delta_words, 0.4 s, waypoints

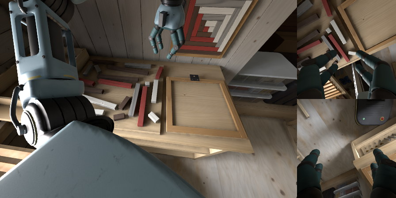R 434 343 -84, 0 100 0, -79 0 61, 112, tips 19 -66 131, 19 66 131, -19 66 131, -19 -66 131. L 62 217 372, 0 100 0, 80 0 -60, 40, tips 19 28 131, 19 -28 131, -19 -28 131, -19 28 131. Base. Head 38 55. Camera 552, 0 82 57, 100 0 0

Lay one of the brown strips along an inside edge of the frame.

R right 0t500500500i500500500m500500500r500500500 L left 56 down 50 away 67 ccw 27 close 1t500500500i500501500m500500500r500499500 E499500
